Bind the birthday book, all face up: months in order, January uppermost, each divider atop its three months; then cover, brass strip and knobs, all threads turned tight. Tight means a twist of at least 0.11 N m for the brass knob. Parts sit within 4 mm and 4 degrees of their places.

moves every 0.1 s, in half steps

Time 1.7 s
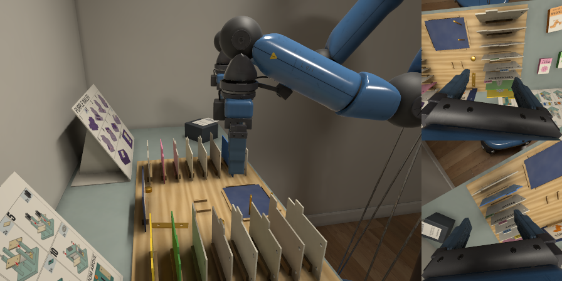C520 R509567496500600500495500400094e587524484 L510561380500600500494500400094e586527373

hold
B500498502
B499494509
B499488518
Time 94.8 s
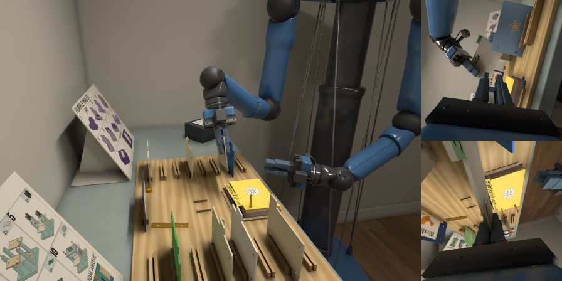C520 R510583440519585451598487516007e553569517 L542598452402486517486599502016e663569475

R539456416489500467500 L532468427478514524500
R546460418493498466500 L531468423478514526500
R550462421495496464500 L531468423476516526500
R551462423496496462500 L531468425476516524500
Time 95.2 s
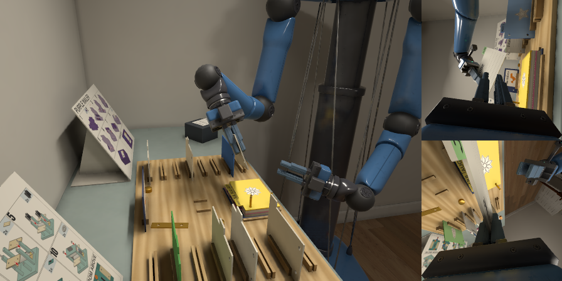C520 R520574422541575448591463519007e545567507 L549591435409473531468594488016e653570470

R551460423496496462500 L533468423478514524500
R552458421496496462500 L533468423478514526500
R550458421496496462500 L531466425476514526500
R549460423496496462500 L527468432478514524500
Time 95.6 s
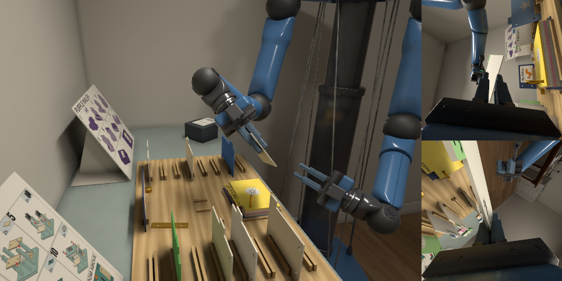C520 R531566405562558448576439523007e539563496 L556585419419463546450583478016e643567453

R549460425496496462500 L519470443481514521500
R543464434497496467500 L499470469486510515500
R532472448497498475500 L480470498492504509500
R516484473497500485500 L465472521
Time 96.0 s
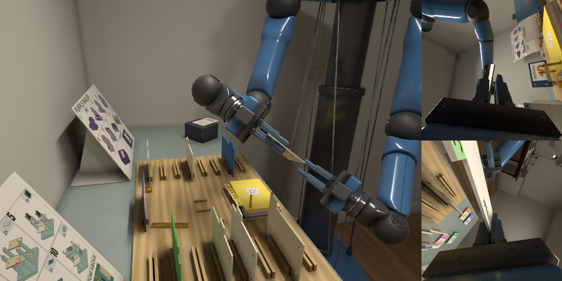C520 R539559391575542448560424526007e536558486 L554578415426460554441576474016e636563443

R506492493 L458474532
L463478531
L471484522
L483492511
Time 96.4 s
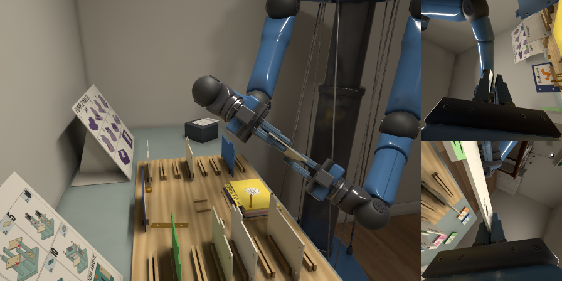C520 R539558392575541448560424526007e536558486 L547574420426460554441576474016e635564446

hold
hold
hold
L500498502
hold
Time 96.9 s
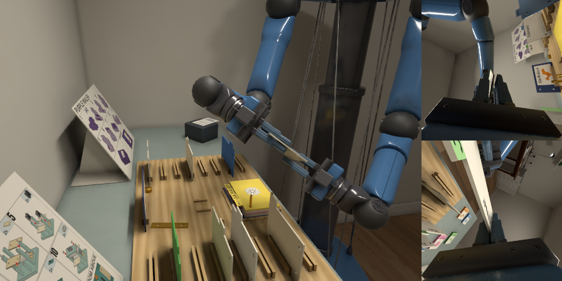C520 R539558391575541448560424526007e536558486 L547574420425460553441576474016e635564446

R500500502
hold
hold
hold
L500500500500500500484
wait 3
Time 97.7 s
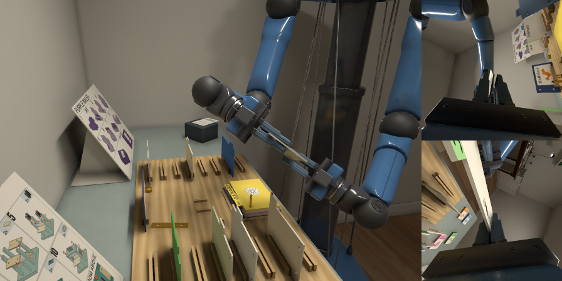C520 R539558392575541448560424526007e536558486 L547574420425460553441576474016e635564446

hold
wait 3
R500500500500500500521
hold
hold
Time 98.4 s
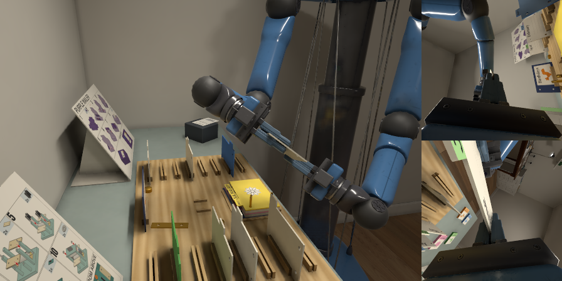C520 R539559391575541448560424526007e536558486 L547574420425460553441576474002e635564446

hold
hold
hold
R492492500 L509504498
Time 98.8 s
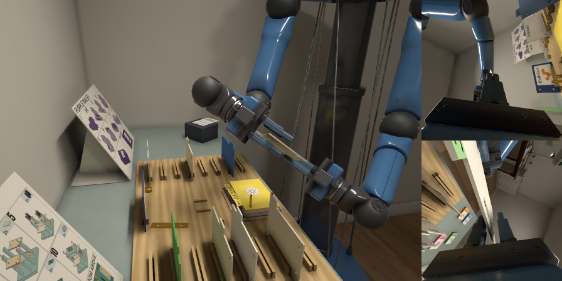C520 R539558391575541448560424526028e536558486 L547574420425460554441576474002e635564446

R476478497 L524516493
R459470493500500502500 L529524496503498497500
R445470490501500506500 L519524508508496491500
R429482489501502515500 L501520523514492485500
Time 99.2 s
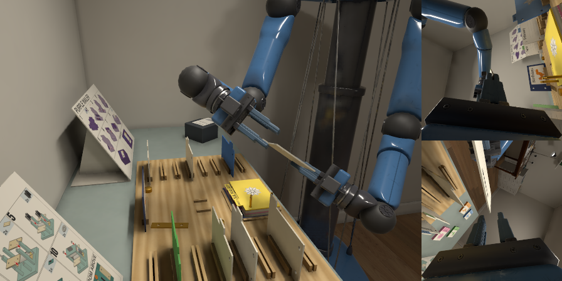C520 R529553390573544448562426526028e531554482 L552579420422462550445580476002e638565448

R412500491499502524500 L483516539519488479500
R401514493500504531500 L471512547521484478500
R397520492501504533500 L469510549524484476500
R397524492501504535500 L469512549524486476500
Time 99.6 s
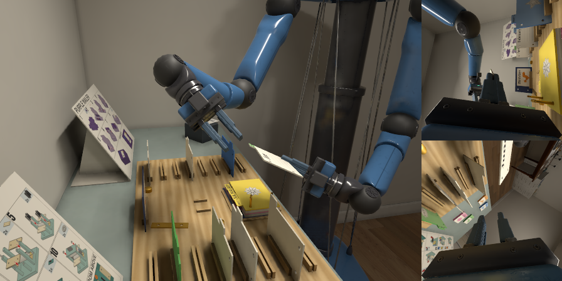C520 R507556388561559446578442524028e522547478 L546582431412470535463592485002e647569462

R395526492500504537500 L471514547524486476500
R410526489498506536500 L471514547524484476500
R441528491497506534500 L471512549522484476500
R487534493491506533500 L471512549522486476500
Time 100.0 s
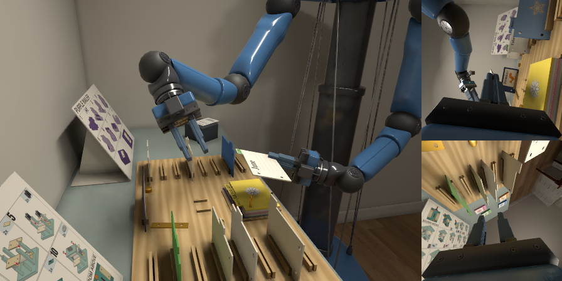C520 R490562386541571443591465522028e517543476 L539585441404482520481598499002e656570472

R539540492485508532500 L473514549522486476500
R570544490481508531500 L476518544521486478500
R582548491481506531500 L482526535516488481500
R575546492482504527500 L489536524511494488500
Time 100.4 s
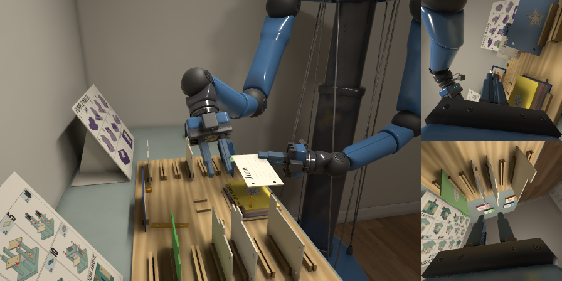C520 R505572384522570432597490521028e533556485 L534590450401495509496599511002e663569474

R563542491485502521500 L493540513505498495500
R542532493488500516500 L495530503
L498514500
hold
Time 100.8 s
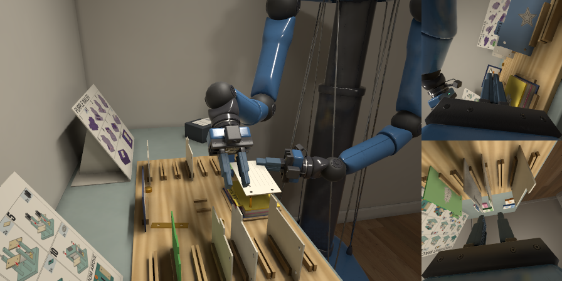C520 R512577383515567428598501521028e542562492 L534596451400496509497599513002e661569474

hold
R502500500
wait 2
R502500500
R502500498
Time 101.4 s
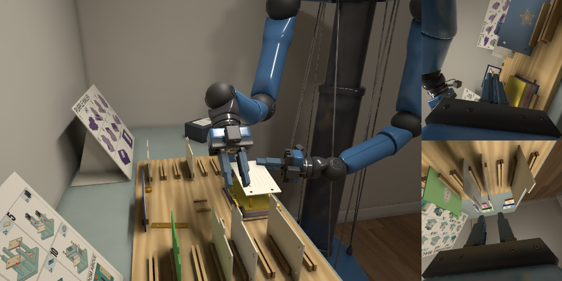C520 R513578383515567428598500521028e542562492 L534596451400496509497599513002e661569474

hold
R500500500
hold
R500502500 L500500500
R500518500 L500504500
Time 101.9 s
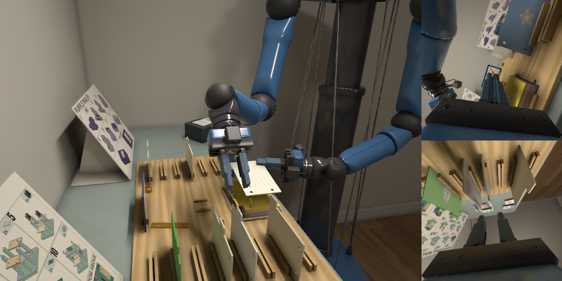C520 R513578382515567428598500521028e542562491 L534596451400496509497599513002e661569474

R500538500 L500506500
R500552500 L502508500
R498558502 L502510500
R498556502 L500508500
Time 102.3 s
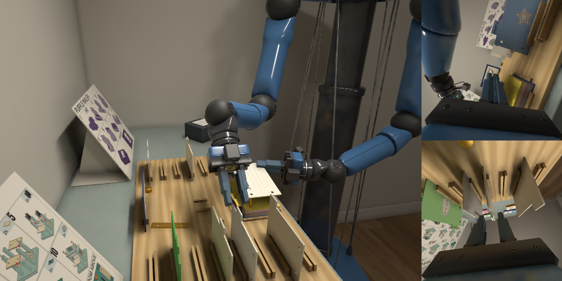C520 R512590383515567428598500521028e543563493 L534598451400496509497599513002e661570473

R500548500 L498506500
R500536500 L500504500
R500526500
R500514502
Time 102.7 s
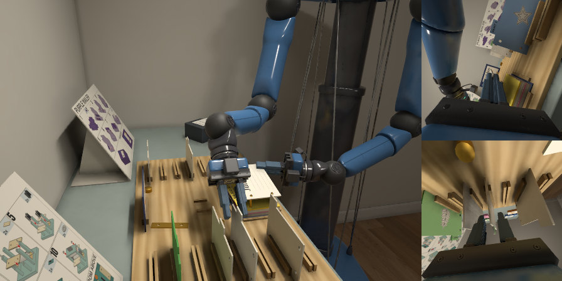C520 R512598382515567428598500521028e543563494 L534599451400496509497599513002e660570473

hold
hold
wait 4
R498498500
hold
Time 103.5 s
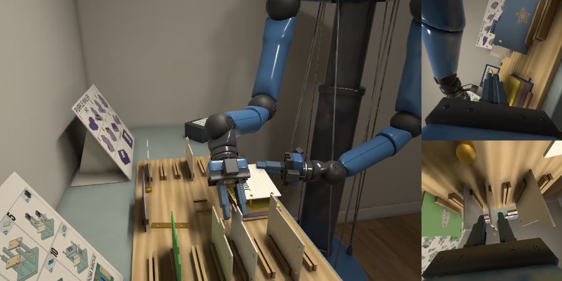C520 R512597383515567428598500521028e543563494 L534599451400496509497599513002e660570473

hold
hold
R500500500500500500472 L500502500
L500506502
L500510502
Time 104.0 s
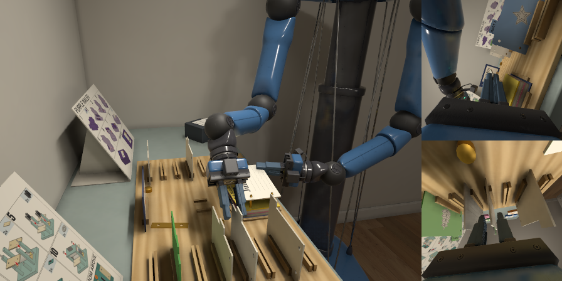C520 R512598383515567428598500521018e543563494 L534600451400496509497599513002e660570473

L500514500
L500522500
L500526500
L500522500
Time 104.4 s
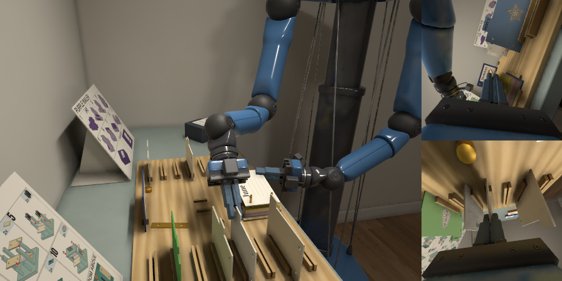C520 R512598383515567428598500521006e543563494 L534605451400496509497599513002e658570472

L500514500
L500508500
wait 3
L500498500500500500514
hold
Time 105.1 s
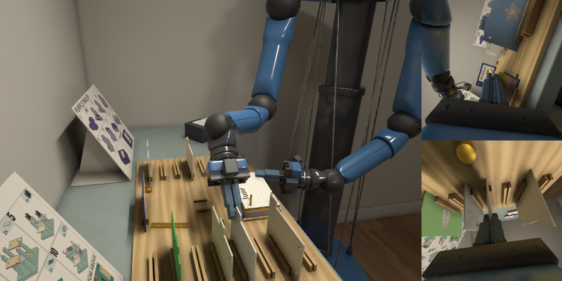C520 R512598383515567428598500521006e543563494 L534606451400496509497599513002e657570472

hold
hold
hold
hold
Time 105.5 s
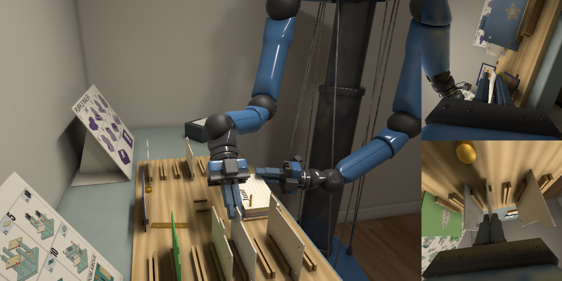C520 R512598383515567428598500521006e543563494 L534606451400496509497599513016e657570472

R502490500 L500500508
R502472500 L499500524
R501454506501500496500 L500498537
R500442518500502490500 L503496544
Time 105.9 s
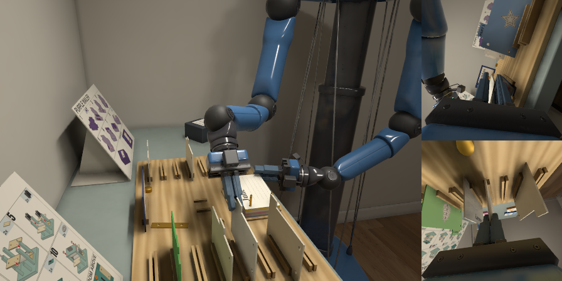C520 R512590383516567428598498520006e543563494 L534606456400496509497599513016e659570472

R501436533498502481500 L510486539500500502500
R504436550498502473500 L519470525497502503500
R503434560499504469500 L523450499494504511500
R503434562499504465500 L517434471489506520500
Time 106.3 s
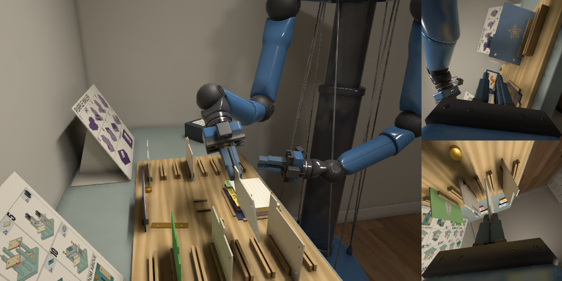C520 R513576395527562426596479518006e542564498 L537598459401490511491599510016e664569474

R503434562500504463500 L508422453486508526500
R501434564499504465500 L504418446483510529500
R501434564497504465500 L500418443483512531500
R503434564498504463500 L500418443483510531500
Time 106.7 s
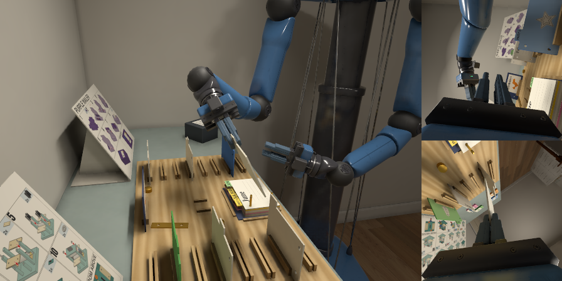C520 R513562409540552425588454514006e541565504 L538580447407471521470595499016e659570473

R501432564500504463500 L502418443485510532500
R500432566499504465500 L502418443485510532500
R500432566497504465500 L502420445483510529500
R501432564498504463500 L498424451484510527500
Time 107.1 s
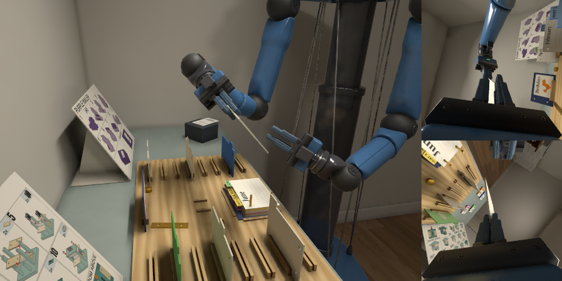C520 R513547423549539422573433512006e539566508 L539562435417454533449586491016e648569466

R499436559499504465500 L489434467489508522500
R499444551498502471500 L473446490495504515500
R501462535498502479500 L464456507496502507500
R501482516 L457464517
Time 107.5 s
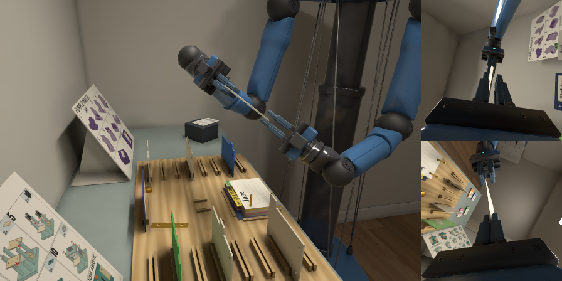C520 R513537433554529421559420511006e538566511 L532551433423448538441580489016e640568459

L459470520
L463476519
L475484513
L490492506
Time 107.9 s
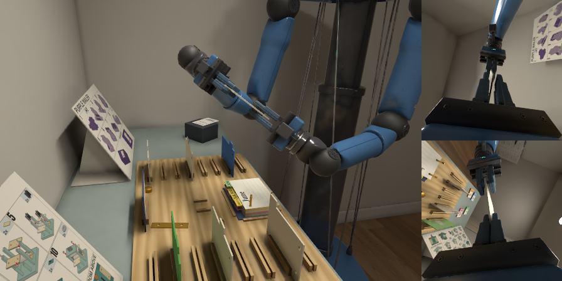C520 R513537433554529421559420511006e538566511 L525546436423448538441580489016e637567459

hold
hold
hold
L500500500500500500484
hold
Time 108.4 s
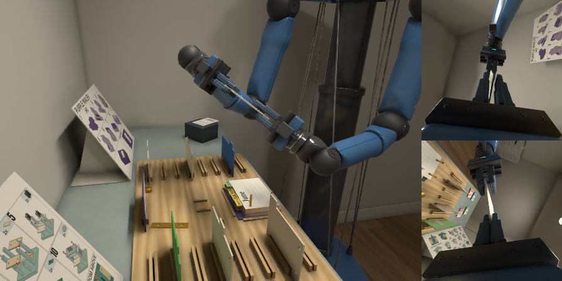C520 R513537433554529421559420511006e538566511 L525546436423448538441580489016e637567459

L500500500
hold
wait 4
R500500500500500500522
hold
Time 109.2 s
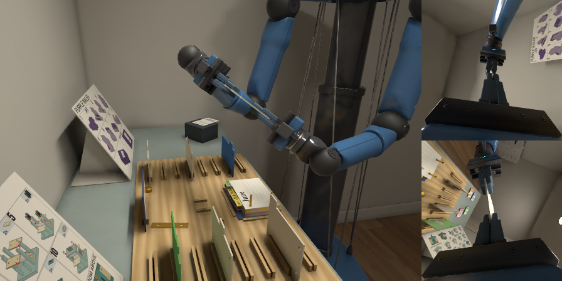C520 R513537433554529421559420511006e538566511 L526546436423448538441580489002e637567459

hold
hold
hold
hold
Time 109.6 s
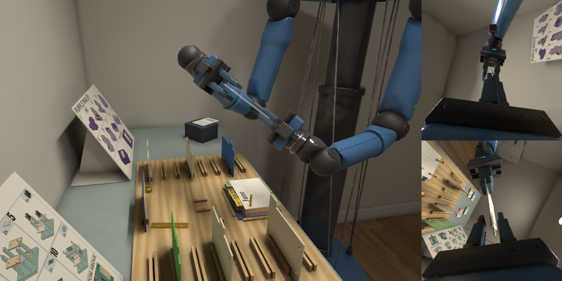C520 R513537433554529421559420511028e538566511 L526546436423448538441580489002e637567459

L500500500
hold
R491494502 L508506500
R476484507 L523516499
R459488510499498504500 L531528499503498497500
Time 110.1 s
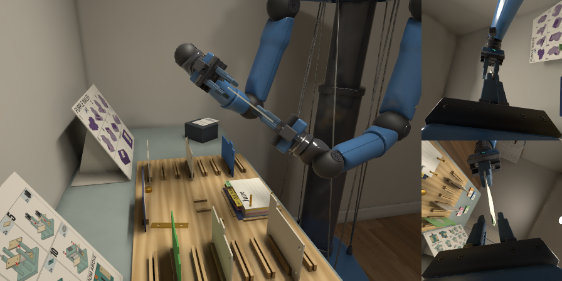C520 R509535434554529421560420511028e536565510 L529549436423449537441580489002e638568459

R445504507499498512500 L532538503504496493500
R438530501502500521500 L524546511507496487500
R435558496502498529500 L510550519512494480500
R434572494501498535500 L501552523514492474500
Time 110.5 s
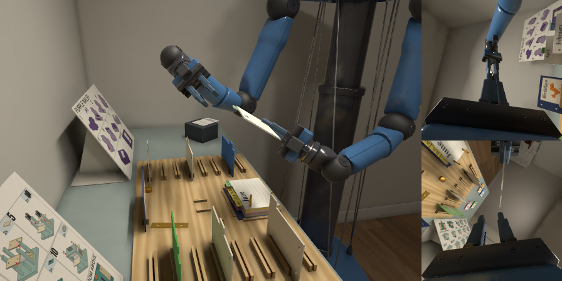C520 R496544433550539422572432512028e529563509 L533559439415456530452588493002e646569465

R433576496501498535500 L501554525514490472500
R432570504501496535500 L501554523514490474500
R431560516503496535500 L501556523514490474500
R431552526505496536500 L501556525514490474500
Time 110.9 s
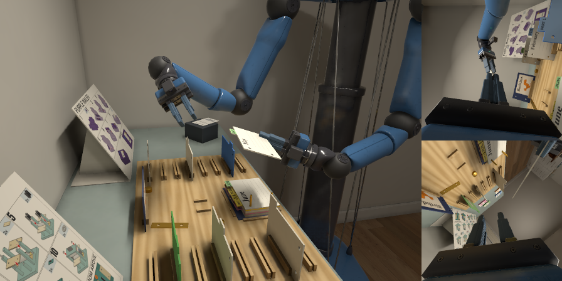C520 R480558435540551424587453514028e525561508 L533572444406472520471596500002e654570471

R430548532505496536500 L501556525514492472500
R429546536505494536500 L503556525514492472500
R428544538505494536500 L503556523514490474500
R429544536505496534500 L502556521513492478500
